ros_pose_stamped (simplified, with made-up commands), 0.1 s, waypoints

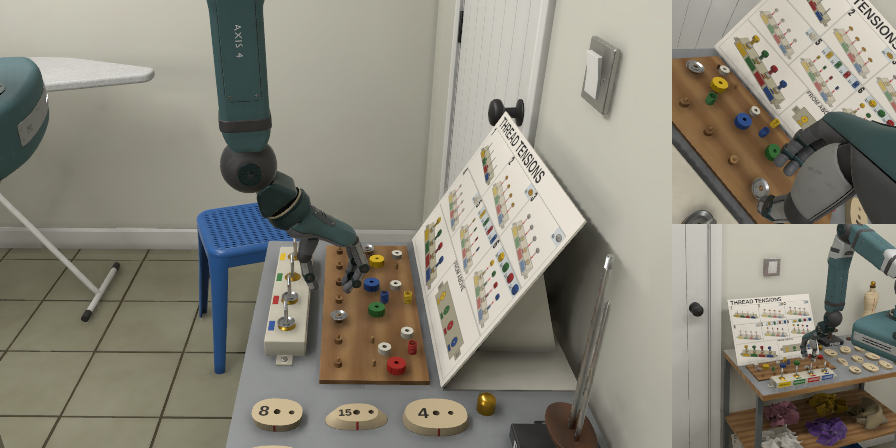R 528 -28 78, 0 0 -100, 100 -9 0, 35, tips 15 22 124, 21 72 125, 4 71 126. Camera 329 -836 615, 22 86 -46, 97 -25 0
pose: {position: {x: 0.5276, y: -0.0284, z: 0.0779}, orientation: {x: -0.739, y: -0.673, z: 0.001, w: 0.002}}
gripper: {position: 0.0348}
thumb: {thumb_x: 0.0149, thumb_y: 0.0217, thumb_z: 0.1244}
index: {index_x: 0.0209, index_y: 0.0715, index_z: 0.1255}
middle: {middle_x: 0.0042, middle_y: 0.0715, middle_z: 0.1258}

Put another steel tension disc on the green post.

pose: {position: {x: 0.5383, y: -0.0364, z: 0.0581}, orientation: {x: -0.740, y: -0.672, z: 0.000, w: 0.000}}
gripper: {position: 0.0356}
thumb: {thumb_x: 0.0151, thumb_y: 0.0215, thumb_z: 0.1244}
index: {index_x: 0.0209, index_y: 0.0721, index_z: 0.1255}
middle: {middle_x: 0.0042, middle_y: 0.0714, middle_z: 0.1258}
